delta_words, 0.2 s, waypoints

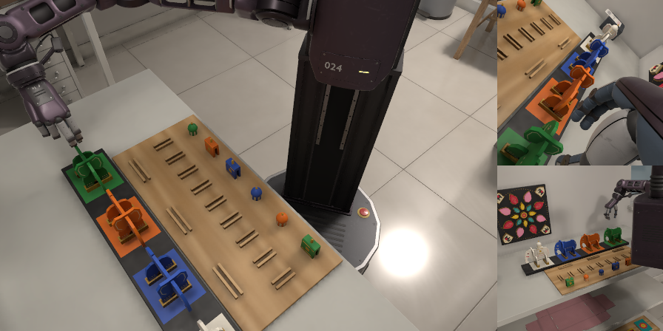R -365 560 527, -2 100 2, 63 3 -78, 36, tips 12 15 105, 20 64 105, 5 64 105, -9 34 55, -18 33 50. Base. Camera 1536, -1 79 62, 100 1 0

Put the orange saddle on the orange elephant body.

R down 1 cw 1 tipleft 1 open 1t500500500i500500500m500500500r500500500l500500500 B451533499
